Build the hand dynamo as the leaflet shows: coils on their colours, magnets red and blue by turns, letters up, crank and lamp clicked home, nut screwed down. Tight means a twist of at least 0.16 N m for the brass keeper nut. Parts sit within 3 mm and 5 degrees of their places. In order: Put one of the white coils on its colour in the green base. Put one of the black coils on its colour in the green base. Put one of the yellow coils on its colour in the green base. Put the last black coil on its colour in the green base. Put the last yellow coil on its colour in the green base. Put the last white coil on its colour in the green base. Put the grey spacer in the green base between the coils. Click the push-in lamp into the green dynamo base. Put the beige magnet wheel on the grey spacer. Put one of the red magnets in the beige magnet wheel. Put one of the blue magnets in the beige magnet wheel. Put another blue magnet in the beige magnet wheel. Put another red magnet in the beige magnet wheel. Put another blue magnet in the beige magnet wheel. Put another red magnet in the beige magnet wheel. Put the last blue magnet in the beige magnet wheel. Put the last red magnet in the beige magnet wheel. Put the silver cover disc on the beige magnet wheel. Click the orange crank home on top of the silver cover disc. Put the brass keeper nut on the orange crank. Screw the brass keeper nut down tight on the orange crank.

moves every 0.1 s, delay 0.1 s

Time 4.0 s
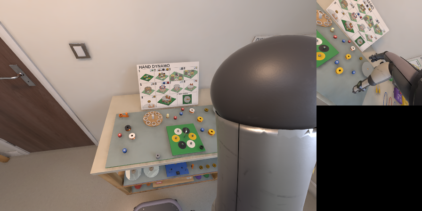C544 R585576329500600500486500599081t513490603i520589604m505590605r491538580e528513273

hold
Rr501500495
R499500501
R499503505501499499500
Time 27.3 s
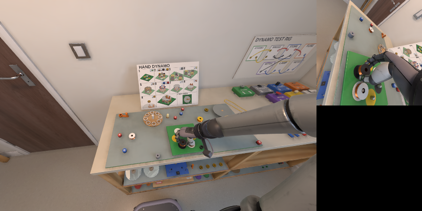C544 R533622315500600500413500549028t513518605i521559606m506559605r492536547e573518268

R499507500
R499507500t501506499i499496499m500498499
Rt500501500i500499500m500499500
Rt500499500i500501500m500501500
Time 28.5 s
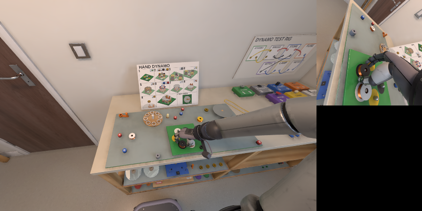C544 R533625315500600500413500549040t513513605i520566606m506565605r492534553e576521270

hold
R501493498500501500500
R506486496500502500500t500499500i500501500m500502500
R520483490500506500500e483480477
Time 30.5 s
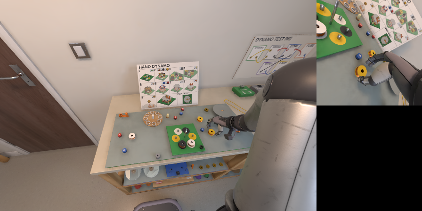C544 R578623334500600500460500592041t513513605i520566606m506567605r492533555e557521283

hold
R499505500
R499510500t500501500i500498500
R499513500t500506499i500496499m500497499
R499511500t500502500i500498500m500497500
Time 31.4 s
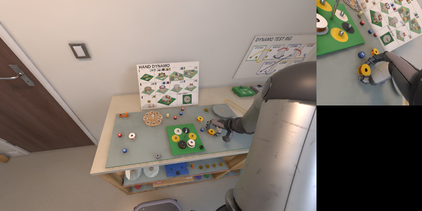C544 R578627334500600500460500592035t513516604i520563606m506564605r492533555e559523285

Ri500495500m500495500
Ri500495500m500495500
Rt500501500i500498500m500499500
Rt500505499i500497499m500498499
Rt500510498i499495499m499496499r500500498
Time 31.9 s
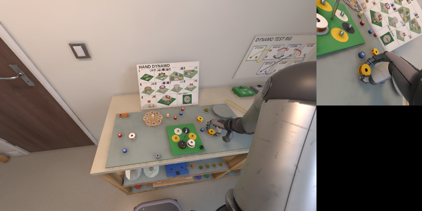C544 R578628334500600500460500592030t513517605i520560606m506560606r492533555e559523285

R499498500
R498493499i499495499m500496499r500500497
R495485499t501509498
R484478496r500500498
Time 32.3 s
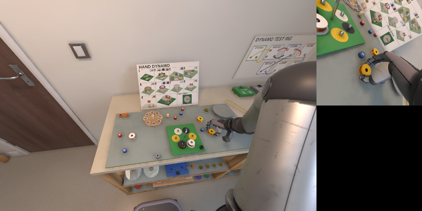C544 R577627334500600500460500592029t512519604i520560606m505560606r492533553e559523285

R471473493r500500498
R455476489500499500500
R445481487r500500498e467479477
R441491486
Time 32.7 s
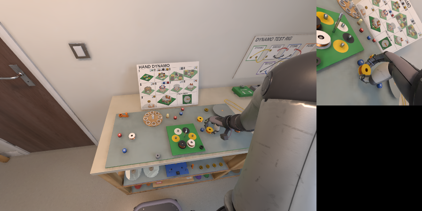C544 R571620333500600500460500592029t512519604i520560605m506560605r492533551e551517280

R444498486500499500500r500501498
R456505488
R469508491
R482507495m500495498r500501499
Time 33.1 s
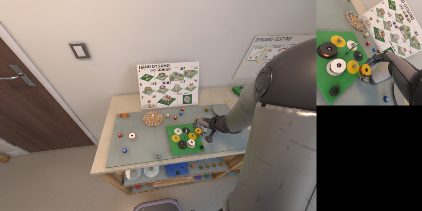C544 R553619328500600501459499591029t512519604i520560605m506560605r492534549e543513275

hold
hold
Rm500496499r499501499
hold
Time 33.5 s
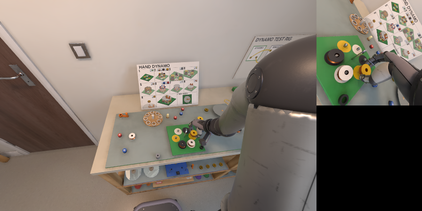C544 R549620327500600500458500591029t513518604i520559605m506560605r492535548e541513275

hold
R499500500
R499502499
R499503499
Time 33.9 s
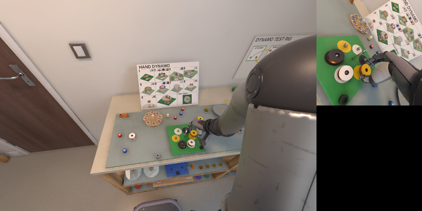C544 R549621327500600500458500591029t513518604i520559605m506560605r491536547e541513276

R499505499
R499506499
R499507500
R499507500
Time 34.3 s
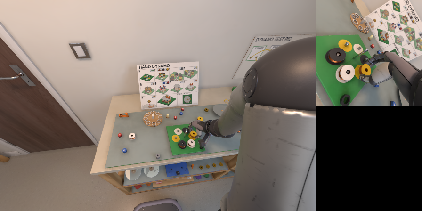C544 R549622327500600500458500591029t513519604i520559605m506560605r491536547e541514277

R499507500
R499507499t501506499i500497499m500497499
Rt500501500i500499500m500499500
Rt500499500i500501500m500501500
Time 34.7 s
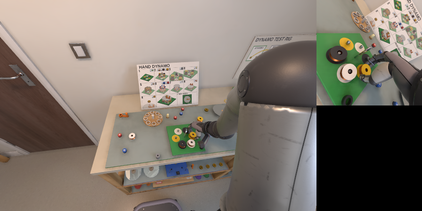C544 R549625327500600500458500591029t513518604i520559605m506560605r491536547e541516279

Rt500498500i500503500m500503500
Rt500497500i500504500m500504500
Rt500497500i500504500m500504500
Rr500499502
Rr500499504
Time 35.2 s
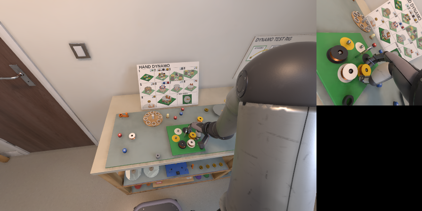C544 R549625327500600500458499591036t512515604i520563605m506564605r491536547e541516280

Rr500499504
Rr501499505
Rr501499504
Rr500499504
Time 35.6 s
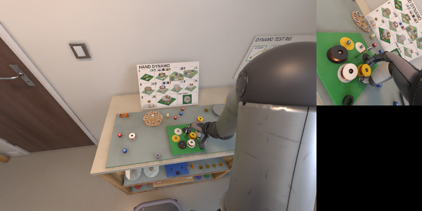C544 R549625327500600500458500591039t512514604i520565605m506565605r491535551e541516280

hold
Rr500500501
R500499500
R501494500
R505487501500501500500t500498500i500502500m500501500
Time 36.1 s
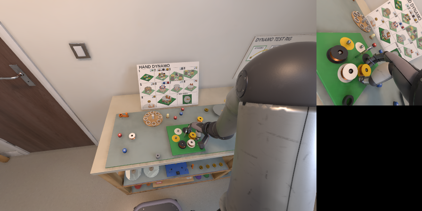C544 R549625327500600500458500591039t512514604i520565605m506565605r492534555e541516280

R519482503500503500500
R537481506500505500500
R553485508500507500500
R563489510500508500500
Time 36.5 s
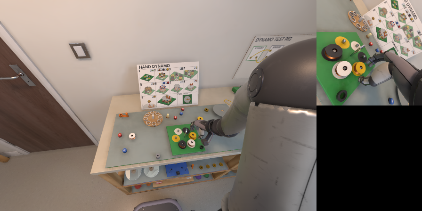C544 R554621328500600500460499592041t512512604i520566605m506566605r492534555e544514277

R568494511500509499500
R570496511500509499500
R570498511500509499500
R570500511500509499500
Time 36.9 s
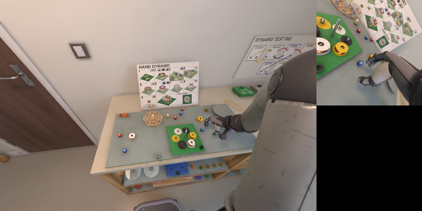C544 R574618332500600501469499595042t512512604i520566605m506566605r492534555e552516278

R570502511500509499500
R570503511500509500500e534525515
R569505511500509500500e535528514
R566508510500509500500e535530512
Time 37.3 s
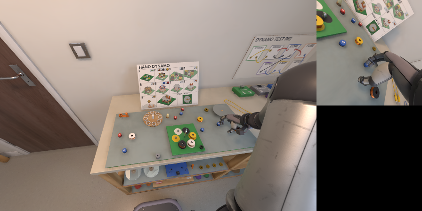C544 R596619336500600500478500598042t512512604i520566605m506566605r492534555e561523284

R554510508500507499500e529528510
R539511506500505499500e523523508
R522509503
hold
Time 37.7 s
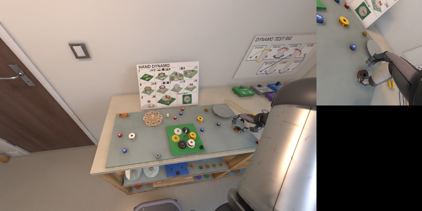C544 R615622339499600500486500599042t512512604i520566605m506566605r492534555e571531287

hold
R500500500
hold
hold
R499505500
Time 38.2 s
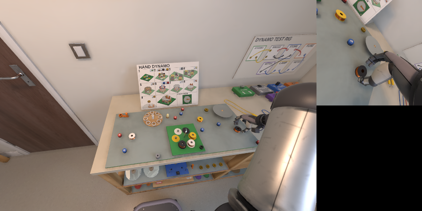C544 R618624339500600500487500599042t512512604i520566605m506566605r492534555e573534288

R499510500t500501500
R499512500t501506500i500497500m500497500
R499510500t500502500i500498500m500498500
Rt500504500i500498500m500497500
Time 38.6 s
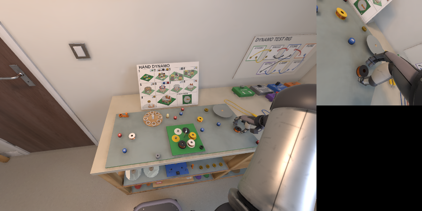C544 R618626339500600500487500599040t512513604i520566605m506566605r492534555e574535289

Rt500499500m499500500
hold
Rt500504500i500496500m500496500
Ri500495500m500495500
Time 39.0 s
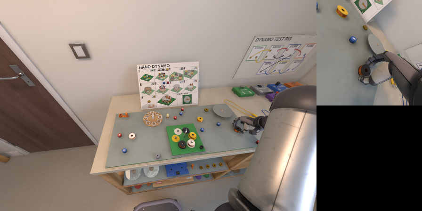C544 R617628339500600500487500599037t513515605i520564605m505564605r492534555e574536289

Rt500505500i500495500m500495500
Rt500499500i500495500m500499500
Rt500503499i500499499m500498499
Rt500508498i499498499m500497498r500500499
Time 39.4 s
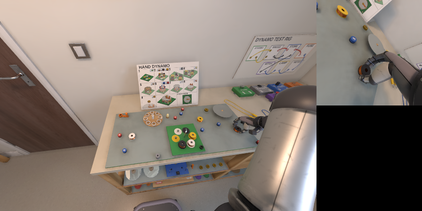C544 R617628339500600500487500599031t513516605i520559606m505560606r492534555e574536289

R499498500t501511498i499498499m500496499r500500497
R496491500i499496499
R490483499t501508499
R473477499500501500500m500495499r500500498
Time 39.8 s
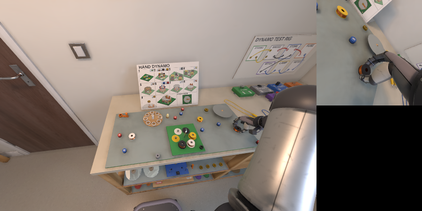C544 R617627339500600500487500599029t513519604i520560605m505560605r492534553e574535289

R455475498r500500498e467469491
R438478498e460466488
R429482497500501500500r500500498e456467485
R424487496500501500500e455470485
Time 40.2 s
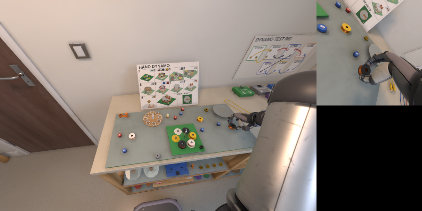C544 R604620339500600500488500599029t513518604i520560605m505559605r492534551e565527286

R423491496e455475485
R422494497500501500500r500501498e456479485
R422496497499501500500
R422498497499501500500
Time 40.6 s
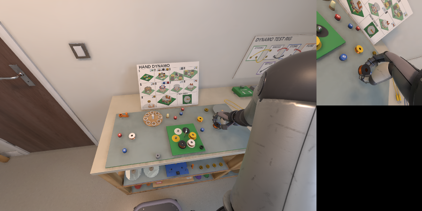C544 R580617338500600501489499599029t513518604i520560605m505559605r492534548e551518282

R422500496
R424504496500501500500t499509499r500501499
R428507496500501500500
R442510496
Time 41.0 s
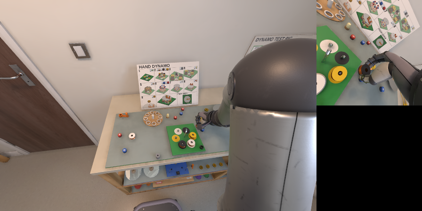C544 R556617337501600500491500600029t513518605i520560605m505560605r492535547e536515278

R457511497500501501500
R475509498e482505502
Re493503502
hold
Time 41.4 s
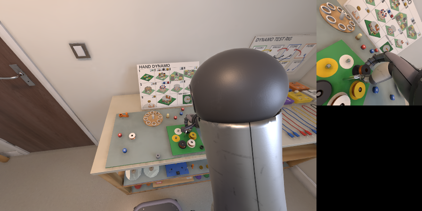C544 R543620336500600500492500600029t512518605i520560605m505560606r492536547e523517277

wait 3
R500500499
R500501499t501509498i500497500
R500503499
R499505499e500503505
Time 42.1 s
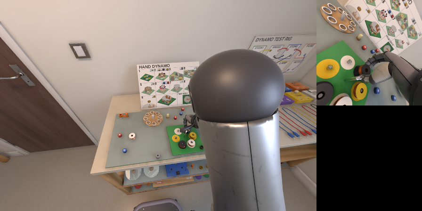C544 R542621336500600500492500600029t512519605i520560605m505560606r492536547e523517277

R499507500e500504506
R499507500e501504506
R499507500e501504506
R499507500t501507498m500496498e501504506
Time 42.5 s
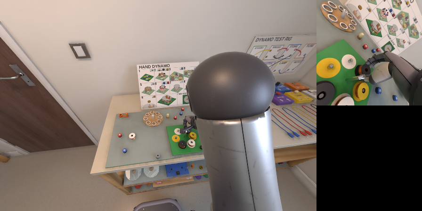C544 R542623336500600500492500600029t512519605i520560605m505560606r492536547e523518279

Rt500503500i500499500m500498500e501503505
R499503500t500499500i500501500m500501500
Rt500498500i500502500m500502500
R499500499t500498500i500504500m500503500
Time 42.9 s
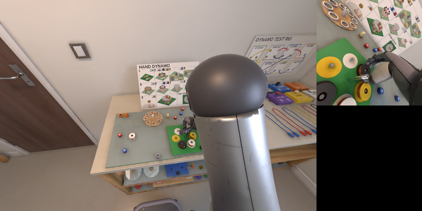C544 R542625336500600500492500600030t512517605i520560605m505560606r492536547e523519280

Rt500497500i500505500m500504500
Rt500497500i500503500m500504500r500499503
Rr500499504
Rr500500505
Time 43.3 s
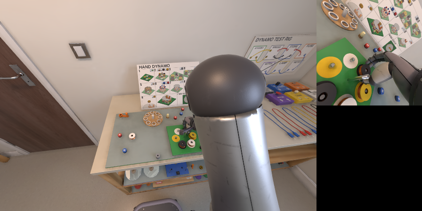C544 R542625336500600500492500600038t512514605i520565605m505564606r492535547e523519280

Rr500499505
Rr500499504
Rr500499503
hold
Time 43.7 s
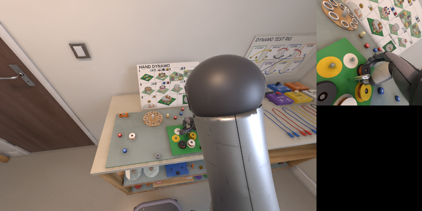C544 R542625336500600500492500600039t512513605i520565605m505566606r492534554e523519280

hold
R501492501
R504485503t500499500i500502500m500501500
R516481513500501500500
R529482523
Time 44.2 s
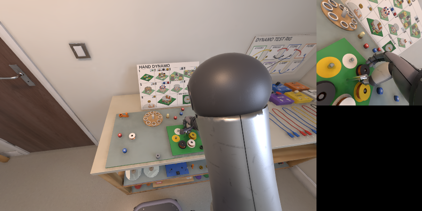C544 R542623337500600500492500600040t512513605i520565605m505566606r492534555e525518279

R542487534500502500500
R550494539500503500500
R553501540e569515514
R550506538500503499500e546521519
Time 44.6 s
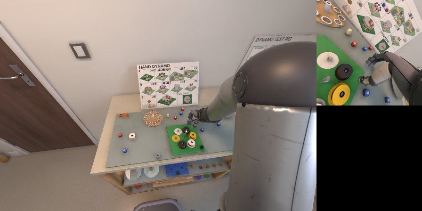C544 R553619346499600500493500600042t512513605i520567605m505567606r492534555e543516280

R540510530e525522521
R527512521e512518518
R514509511501501499500e508512511
Re505506505
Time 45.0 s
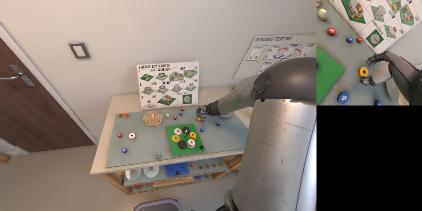C544 R566622356500600499496501600042t512513605i520567605m505567606r492534555e554523286

hold
hold
hold
hold
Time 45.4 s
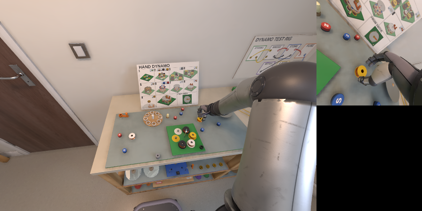C544 R568623357500600500496500600042t512513605i520567605m505567606r492534555e556524287

R499505500
R499510500t500501500m500499500e502507506
R499513500t501506499i500497499m500497499
R499511500t500502500i500497500m500498500
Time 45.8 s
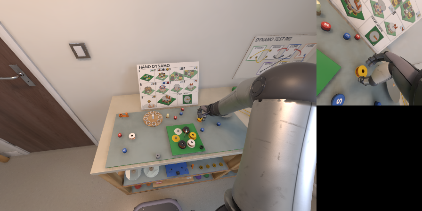C544 R568625357500600500497500600041t512513605i520567605m505566606r492534555e556525288

Rt500504500m500498500
Rt500499500
hold
Rt500504500i500496500m500496500
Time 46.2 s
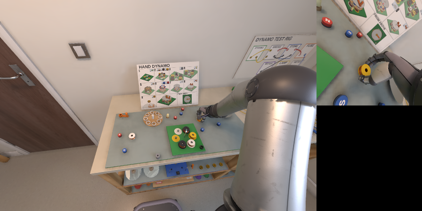C544 R568627358500600500496500600035t513516605i520564605m505564605r492534555e556526290

Ri500495500m500495500
Ri500495500m500495500
Rt500500499i500499500m500499500
Rt500505499i500498499m500498499
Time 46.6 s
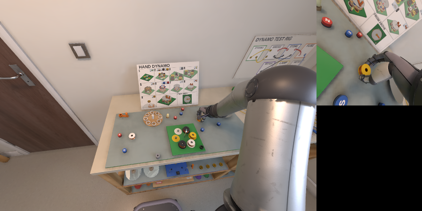C544 R568627358500600500496500600030t513518605i520560606m505560606r492534555e556526290

Rt501510498i499496499m500496498r500500498
hold
Rr500500497e521501494
Re536502488
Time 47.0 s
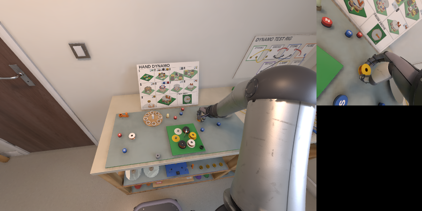C544 R568628358500600500496500600029t513519604i520560605m505560605r492534553e556526290

Rr500500498e541504486
Rr500500498
Re520504493
Rr500500498
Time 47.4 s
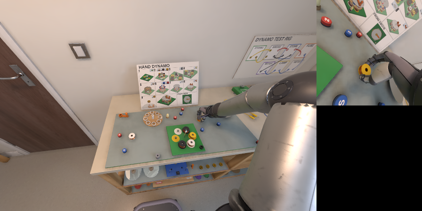C544 R568628358500600500497500600029t513519604i520560605m505560605r492534551e566527286

hold
Rr500500498
hold
Re506502498
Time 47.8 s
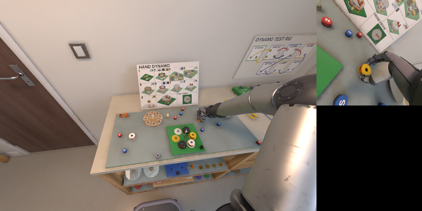C544 R568628358500600500496500600029t513519604i520560605m505560605r492534549e569528285

Rr500501499
Re507502498
Re506502498
Re507502498
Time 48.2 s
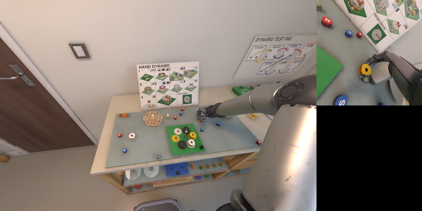C544 R568628358500600500496500600029t513519604i520560605m505560605r492535548e569528285

Rt500508498r500501499e507502498
Re507502497
Re508502497
Re508502497
Re508503497
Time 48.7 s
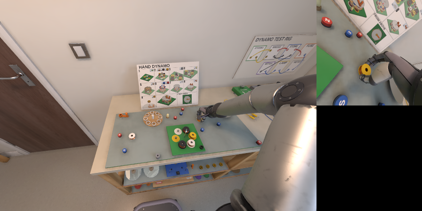C544 R568628358500600500496500600029t513519604i520560605m505560605r492536547e569528285

Re509503497
R499497499e508500497
R497491499
R492484498500502500500
R478477493500505500500e475480492
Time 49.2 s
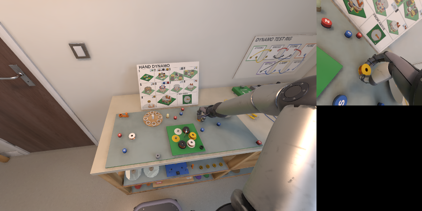C544 R568627358500600500497500600029t513519604i520560605m505560605r492536547e570528285

R462474488500509500500e457473491
R448476480500512500500e443470488
R440480473500516500500e434471486
R434485463499519499500e423472481
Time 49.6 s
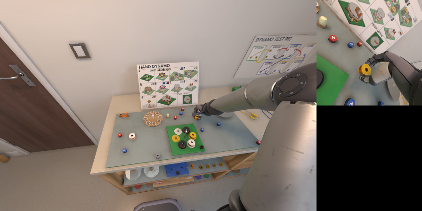C544 R559620355499600501503499600029t512519604i520560605m505560605r492536547e561521282

R432489454498521499500e414475474
R437495447498521499500e415482469
R448500448499519500500
R456504448500518500500
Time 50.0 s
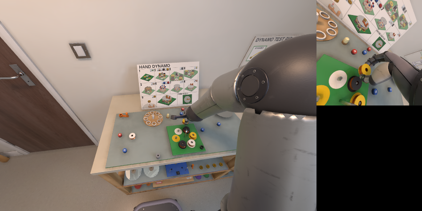C544 R539616342500600500523500597029t512519604i520560605m505560605r492536547e538513276

R464508450500516500500e447499468
R474511458500512500500e474499481
R484511469499508500500e499498495
R492509483499504500500
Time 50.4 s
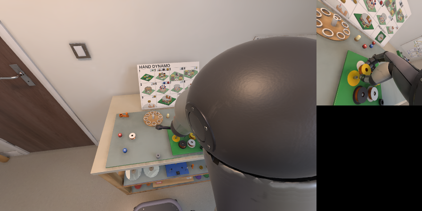C544 R528619327500600501539499592029t512519604i520560605m505560605r492536547e520512266

hold
hold
hold
hold
